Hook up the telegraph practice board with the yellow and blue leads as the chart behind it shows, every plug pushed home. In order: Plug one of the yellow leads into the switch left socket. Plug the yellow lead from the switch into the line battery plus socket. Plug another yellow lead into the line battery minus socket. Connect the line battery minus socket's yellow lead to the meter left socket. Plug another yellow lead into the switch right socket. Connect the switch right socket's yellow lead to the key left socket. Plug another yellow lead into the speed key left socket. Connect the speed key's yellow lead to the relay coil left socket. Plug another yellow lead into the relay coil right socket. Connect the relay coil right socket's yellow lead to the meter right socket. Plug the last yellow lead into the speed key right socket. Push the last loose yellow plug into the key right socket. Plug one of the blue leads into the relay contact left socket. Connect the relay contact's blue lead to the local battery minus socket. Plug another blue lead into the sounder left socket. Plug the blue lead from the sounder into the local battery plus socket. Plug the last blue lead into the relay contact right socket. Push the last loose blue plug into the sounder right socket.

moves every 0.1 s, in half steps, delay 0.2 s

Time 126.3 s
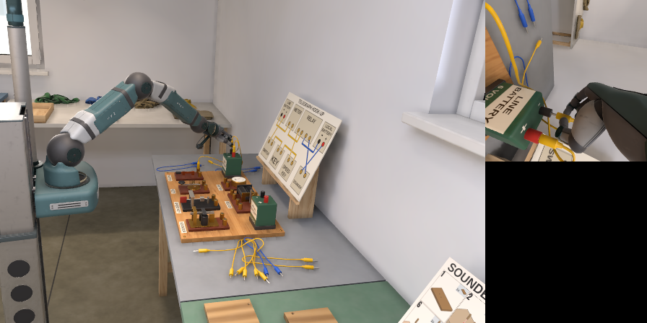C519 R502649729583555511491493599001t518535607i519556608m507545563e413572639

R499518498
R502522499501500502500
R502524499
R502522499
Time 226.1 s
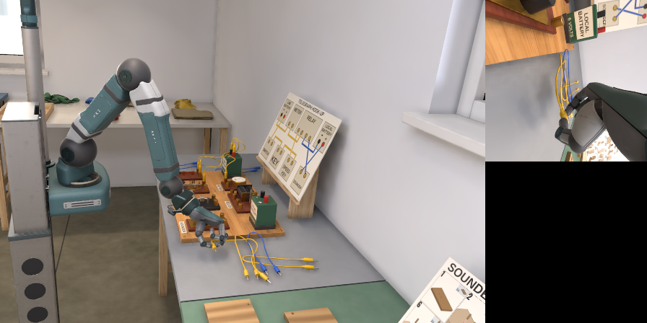C519 R493678546523579443594498535002t518534607i518557608m507545563e425552573

R520450516470478482500
R524442519466478480500
R527436520463478479500
R529430520462478480500
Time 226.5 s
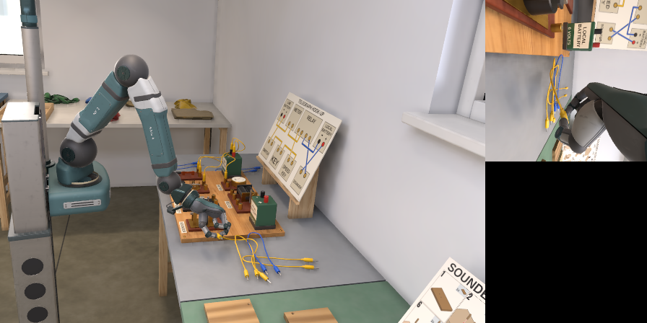C519 R497668549540564434587496548002t518534607i518557608m507545563e423550575

R532426521463480482500
R535420522467484481500
R536416524469486481500
R535412522471488484500
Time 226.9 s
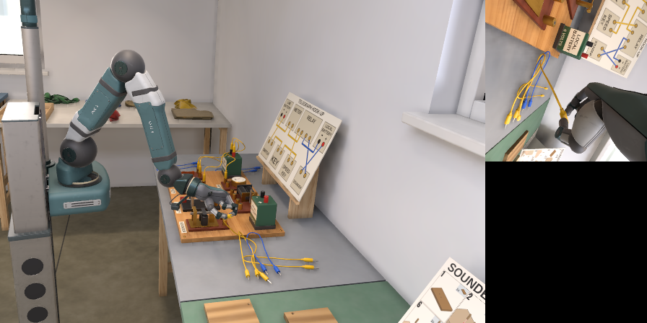C519 R504651553558537427578499562002t518534607i518557608m507545563e419547579

R533408523474490487500
R528402519480492488500
R525398516485494490500
R521396514492496493500
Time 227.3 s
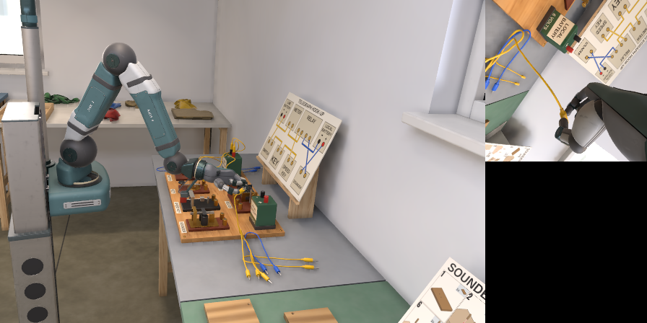C519 R512630558568515428573504569002t518534607i518557608m507545563e412543583

R517392511495496496500
R512392509
R511392508
R511390508500498500500
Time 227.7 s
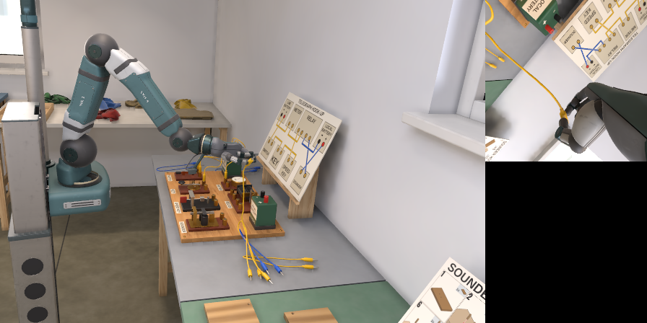C519 R516607560570507429571505571002t518534607i518557608m507545563e398537586

R511390508
R509390504
R503392496504500503500
R489396483510504506500
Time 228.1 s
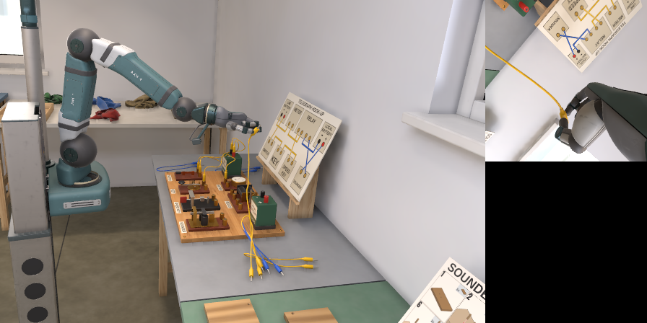C519 R519583562571507430570505571002t518534607i518557608m507545563e384535588

R475400470515508508500
R463410457519512510500
R453424443523518513500
R448438437526520513500
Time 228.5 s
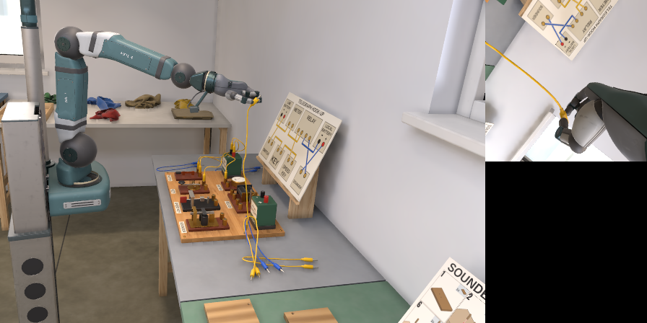C519 R515560557567516428573503568002t518534607i518557608m507545563e375534589

R444446435526522513500
R449454439525522512500
R455462447521520509500
R468472458515516508500
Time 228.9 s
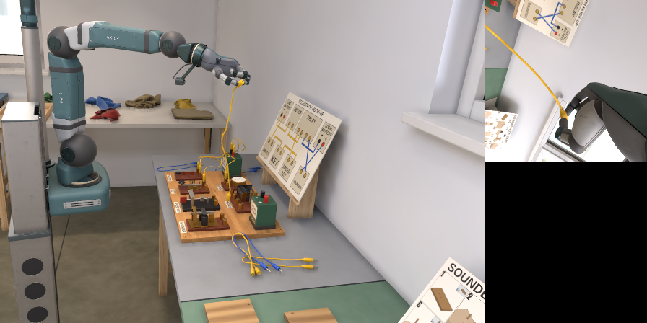C519 R503548544553536424582499557002t518534607i518557608m507545563e368534591

R479482470510510506500
R488490482506506503500
R492494489503504501500
hold
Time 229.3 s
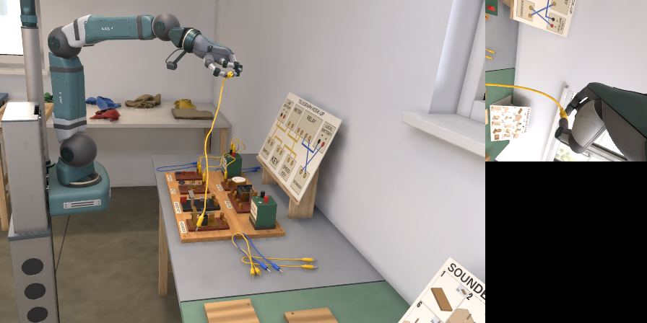C519 R497543537543547423588497548002t518534607i518557608m507545563e368534592

R498498496
hold
R500500500501500502500
R500500500
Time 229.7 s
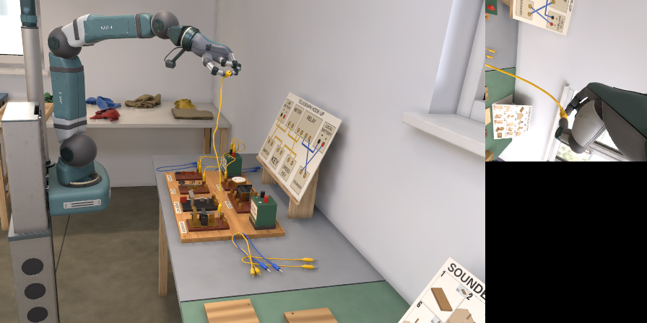C519 R496542536542548423588497547002t518534607i518557608m507545563e368534592

hold
hold
Rt501520486i503483490
hold
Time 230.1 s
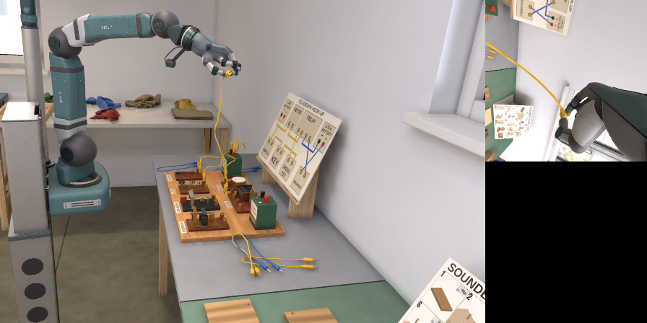C519 R496542536542548423588498547002t518534607i518557608m507545563e369534592

hold
hold
Rt503514493i502486491
hold
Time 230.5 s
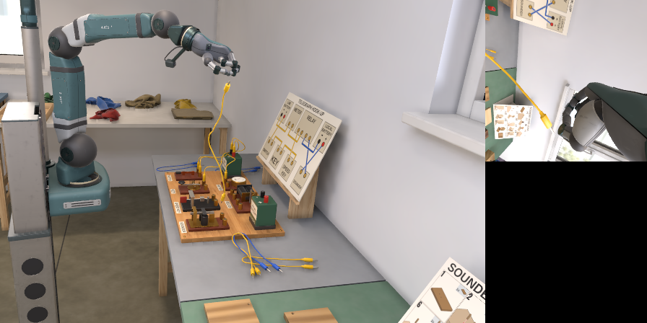C519 R496542536542548423588498547000t517541603i520551605m507545563e369534592

Rt503515492
Rt504516491i503485490
hold
Rt504516490i503484489
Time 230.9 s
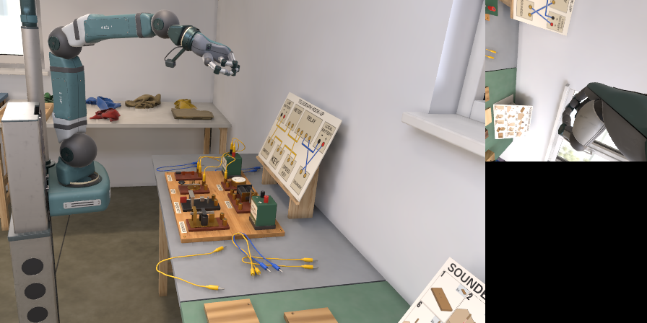C519 R496542536542548423588498547000t516542604i520551607m507545563e369534592

Rt504517489
R499510503506502499500t503511492i502490491m500500502
R498522505512504498500t502499498i500503497m500499506
R496538509522508495500t501488502i498515501m500497508
R494554510531512494500t500485502i498516502m500499509
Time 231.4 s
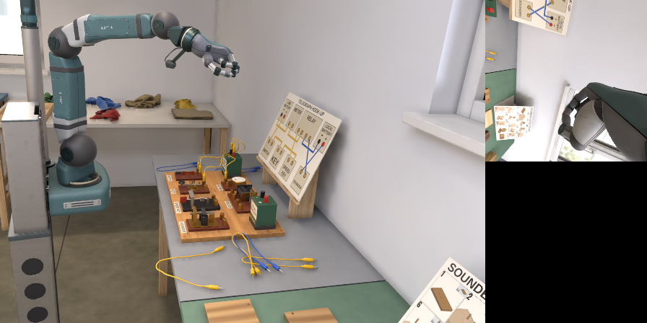C519 R496544536541550424589496546000t516542605i520551607m507545564e369534592

R493572513537516493500t500488502
R492584515539518492500
R492592518540518494500
R491594521540518494500i500499500
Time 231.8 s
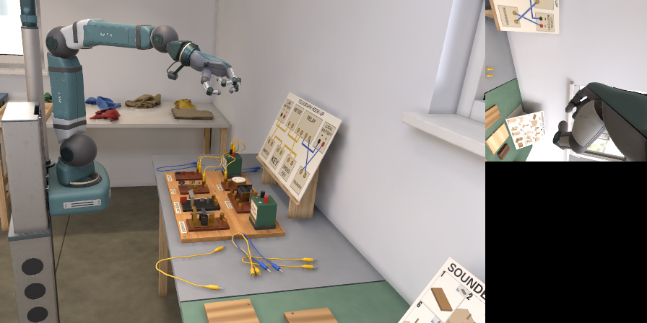C519 R494558539537566434592482533012t517528606i518567608m507543574e367535592

R493596520540518494500t500501500
R492598518538518495500
R492600518537518493500
R490602519537520493500
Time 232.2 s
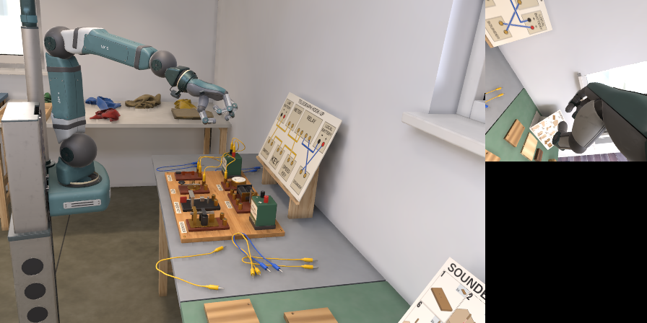C519 R492579544532582452595470513012t517527606i518566608m507543574e365535593

R490602519537520496500
R490600519535520497500
R491602516536520494500
R491602516536522494500
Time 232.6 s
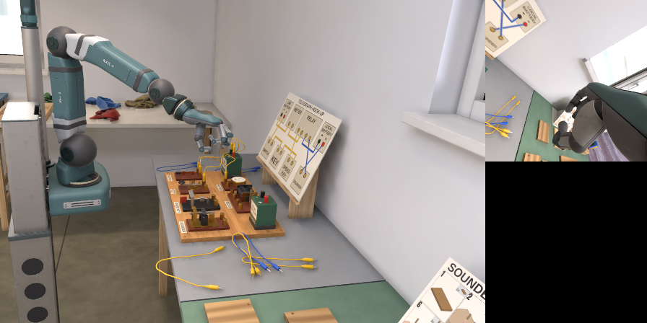C519 R490602549530591471593466489012t517528606i518566608m507543574e367535592

R490604519534522495500
R490604519534520495500
R489604517534522495500
R489604517535522497500
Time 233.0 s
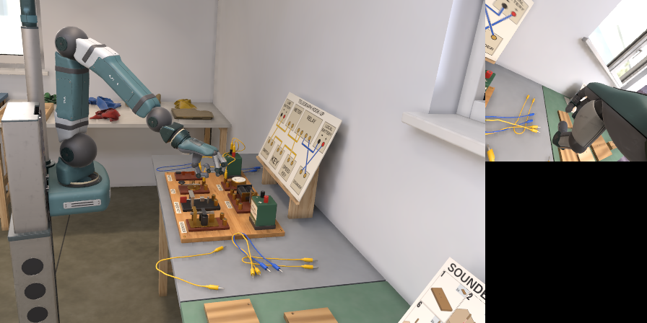C519 R487625553531595491588468465012t517528606i518566608m507543574e375534589

R489604517535524497500
R489604517534524495500
R489602517534524495500
R489600517533524498500
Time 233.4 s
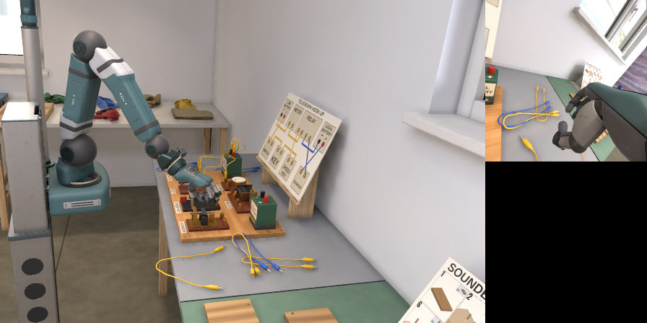C519 R485648558534594511579478443012t517528606i518566608m507543574e390536584

R490590515530524497500
R493576513528522496500
R494556510520516498500
R496538505511508499500
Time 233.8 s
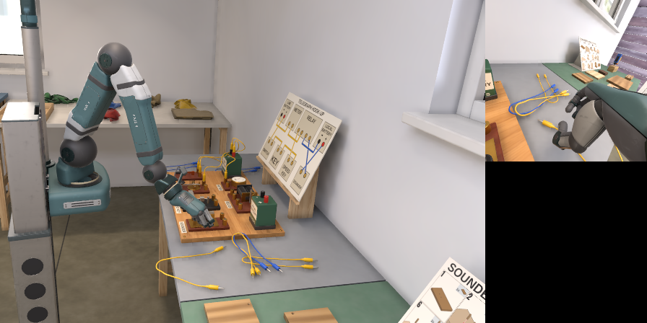C519 R483669562540588526567492426012t517528606i518566608m507543574e410542578

R497522504504504500500
R499514503
R498508501
R500504500
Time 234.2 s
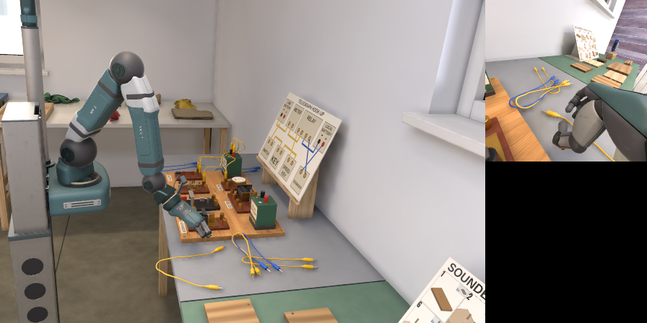C519 R482676564542586531562498422012t517528606i518566608m507543574e419548575

R500502500
hold
hold
R515510499500498500500
R533518498
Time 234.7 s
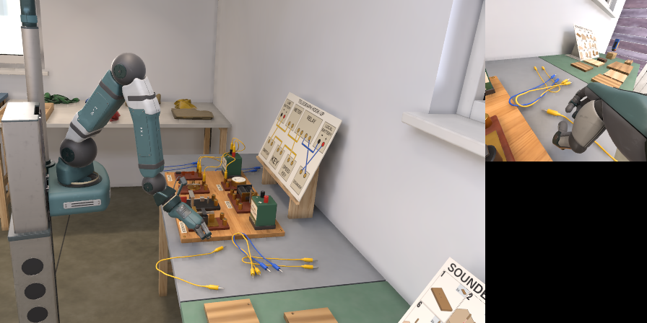C519 R482677564542586531562498422012t517528606i518566608m507543574e421549574

R546524497500498500500
R548530496500496500500
R542536498
R536540499
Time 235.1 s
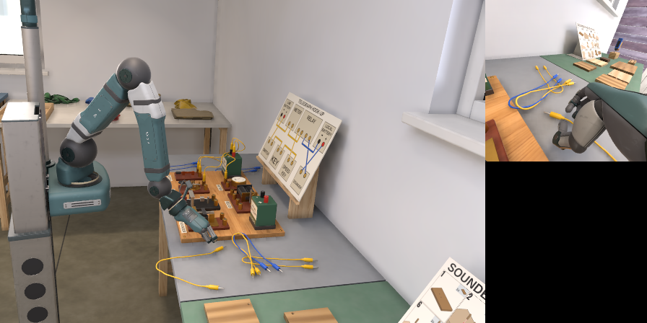C519 R489681563541586531563498422012t517528606i518566608m507543574e426552574

R520532498
R506522499
R500512500
R500508500
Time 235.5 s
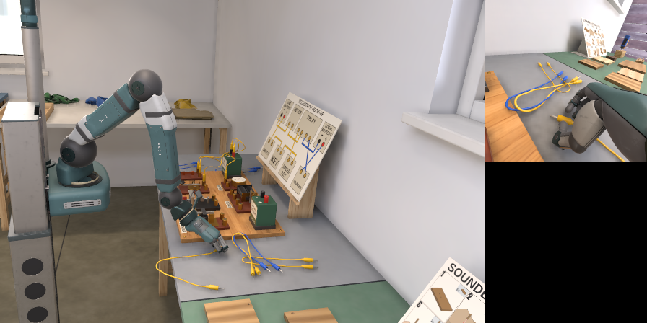C519 R496689563541586532564498423012t517528606i518566608m507543574e434560572

hold
R499502498
hold
hold
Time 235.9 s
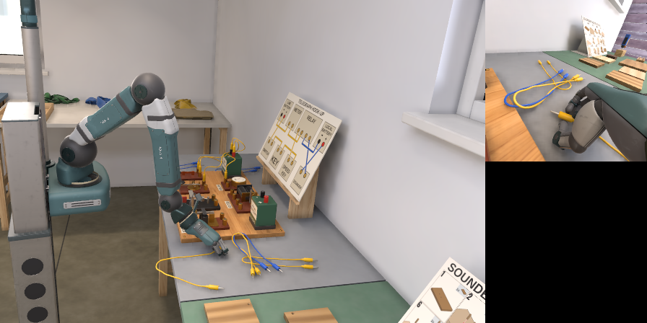C519 R496691563541586532564498423012t517528606i518566608m507543574e436562572

hold
Rt500504501i500495500
hold
Ri500495500
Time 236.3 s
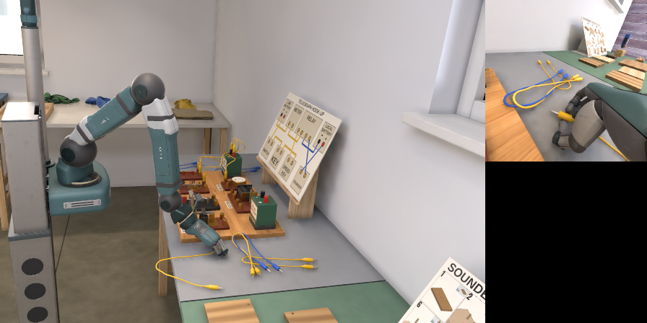C519 R496691563541586532564498423012t518528606i518566608m507543574e436562572

Rt499503500
hold
Rt499499499i500499499
Rt500502498i501495498m500500499
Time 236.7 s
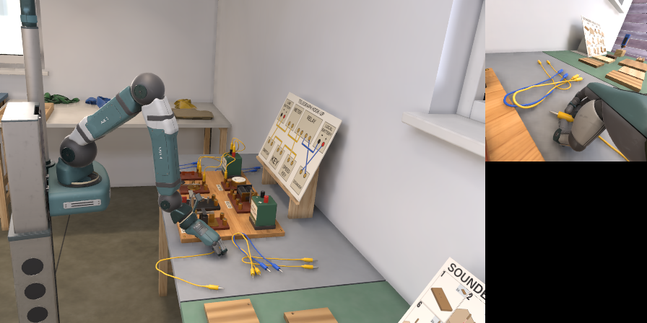C519 R496691563541586532564498423005t518532607i518560608m507543574e436562572

Rt500506496i501492495m500500497
Rt501509496i502490495m500500497
Rt500503499i501496499m500500497
R500500500501502497500t500499501i500500501m500500497
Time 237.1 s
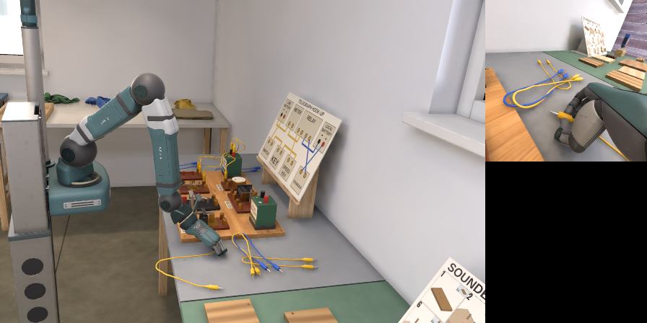C519 R496691563541586532564498423001t518534605i519557607m507543573e436562572

R502500499508510489500t500498500m500500497
R504500495513516482500m500500497
R504502495515518478500t500502500i500497500m500501498
R504502495517518477500t500502500i500498500
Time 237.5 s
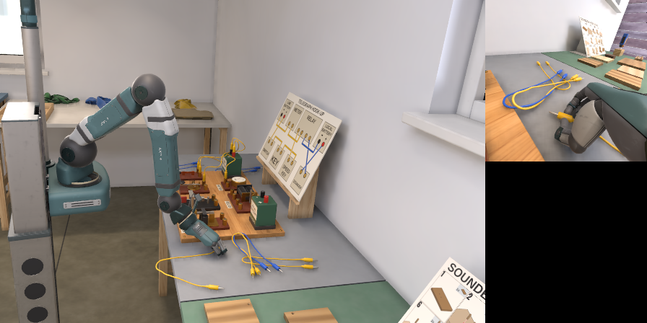C519 R496691563545583533562498421003t518533606i519557608m507543569e437563571

R502500495516516475500m500500501
R502500495513514477500t500501500
R501500497508508486500m500500502
Rt499500500m500500502
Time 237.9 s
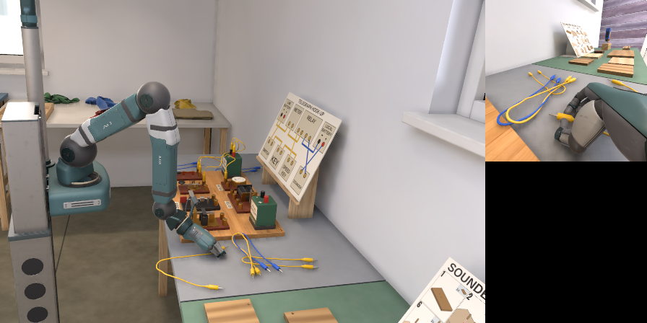C519 R498690562563570535550498414002t518533606i518557608m507544567e441569569

Ri500499499m500500503
hold
Rt500501499i500498499m499500502
Rt501507496i502493496
